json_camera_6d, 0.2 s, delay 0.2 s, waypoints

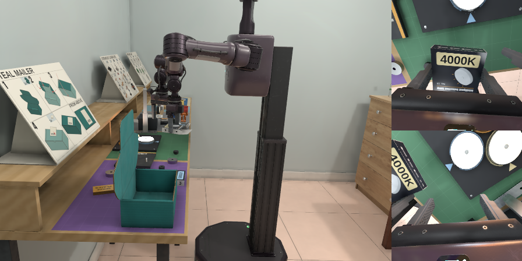R -179 -67 1587, -4 97 23, -86 -15 49, 89. L -107 -15 1488, -3 96 27, 24 -26 94, 88. Base. Camera 504, 3 -96 -28
{"right": {"position": [-0.179, -0.067, 1.587], "rotation": [-0.515, 0.182, -0.837, -0.856, -0.151, 0.494], "gripper": 0.089}, "left": {"position": [-0.107, -0.015, 1.488], "rotation": [-0.969, -0.096, 0.226, 0.244, -0.257, 0.935], "gripper": 0.088}, "base": [0.000, 0.000, 0.000]}

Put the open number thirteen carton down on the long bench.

{"right": {"position": [-0.139, -0.092, 1.642], "rotation": [-0.079, 0.242, -0.967, -0.996, -0.051, 0.069], "gripper": 0.089}, "left": {"position": [-0.109, 0.037, 1.523], "rotation": [-0.969, -0.100, 0.224, 0.243, -0.261, 0.934], "gripper": 0.084}, "base": [0.000, 0.000, 0.000]}
